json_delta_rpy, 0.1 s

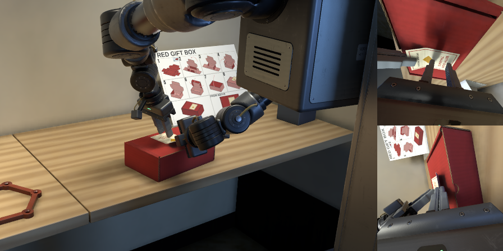R 602 37 96, 90 -12 -43, -44 -14 -89, 0. L 667 62 103, 15 -39 -91, 95 31 3, 28. Base. Camera -523 616 590, 83 -44 -33, -46 -89 4

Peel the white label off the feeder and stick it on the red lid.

{"right": {"position": {"x": -0.1, "y": 0.2, "z": 0.5}, "grip": 0.09}, "left": {"position": {"x": 0.7, "y": -0.1, "z": -3.4}}}
